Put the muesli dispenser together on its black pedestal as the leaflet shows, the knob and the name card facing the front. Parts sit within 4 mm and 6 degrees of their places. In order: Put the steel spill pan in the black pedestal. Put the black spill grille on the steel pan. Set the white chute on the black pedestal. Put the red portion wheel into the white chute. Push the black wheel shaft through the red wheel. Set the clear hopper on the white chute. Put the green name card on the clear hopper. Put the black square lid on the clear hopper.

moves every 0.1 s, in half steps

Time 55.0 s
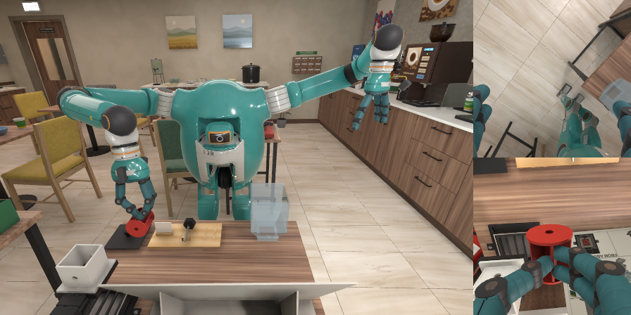C525 R435592367507598483600492499000t500493644i512507646m488507646e375533427 L603553426500600500417500445126t500575645i512426647m488426647e617522494

R442454440498502498500e502484502
R442460438t500526484e508486497
R437474434
R438490436500500498500
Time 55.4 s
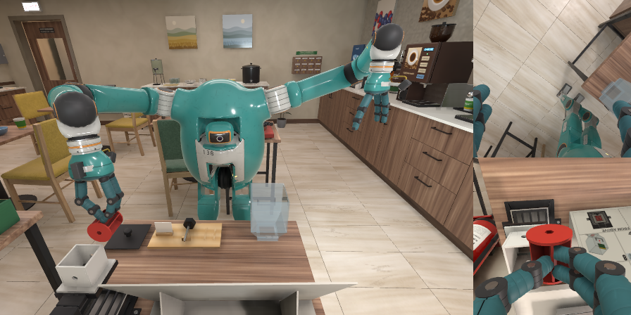C525 R421584353508598482600491499000t500493644i512507646m488507646e377531426 L603553426500600500417500445126t500575645i512426647m488426647e617521494

R444510446
R455522461
R475518480
hold
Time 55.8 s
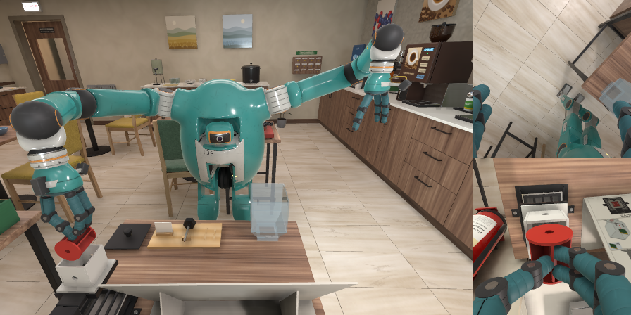C525 R412587344509598483600490499000t500493644i512507646m488507646e379534424 L603553425500600500417500445126t500575645i512426647m488426647e617521494

hold
hold
R500514498498500498500
R498528496498500494500
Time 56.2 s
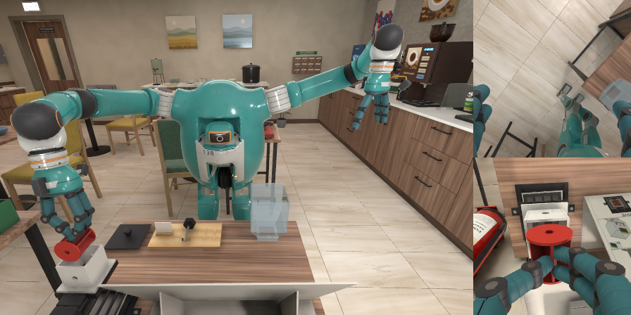C525 R412588344510598482599490499000t500493644i512507646m488507646e379535424 L603553426500600500417500445126t500575645i512426647m488426647e617521494

R498536498
R498536498500500498500
R500542500
R502544500
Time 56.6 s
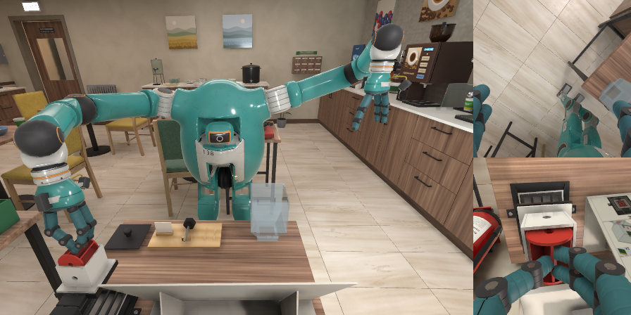C525 R411596343512598481599488499000t500493644i512507646m488507646e378540424 L603553426500600500417500445126t500575645i512426647m488426647e617521494

R502540500e502512498
R500530500t500520489i500482491m500483491
R498518500t500507497i500494498m500494498
R498512500t500499500i500501500m500501500
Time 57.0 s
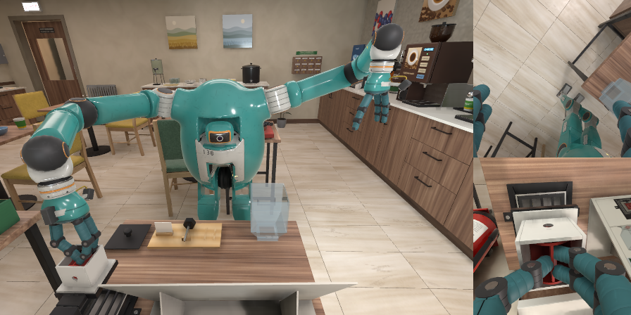C525 R412603343512598482599488499000t500493645i512507646m488507646e378542424 L603553426500600500417500445126t500575645i512426647m488426647e617521494

Rt500498500i500502500m500502500
Rt500497500i500504500m500503500
R500496500t500496500i500505500m500504500
R500488500t500494500i500507500m500504499
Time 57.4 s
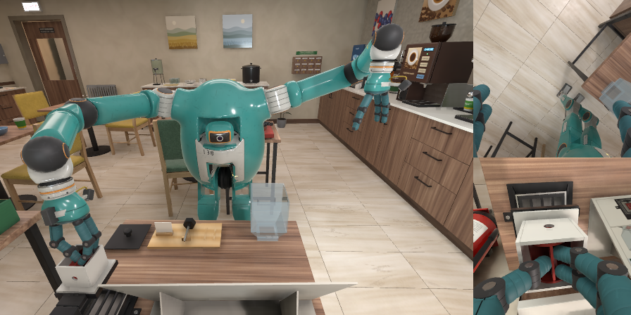C525 R412603343512598482599488499002t500490645i512509646m488511647e378542424 L603553426500600500417500445126t500575645i512426647m488426647e617521494

R500470500t500493501i500507501m500503500
R500460500t500496500i500503500
R500472500
hold
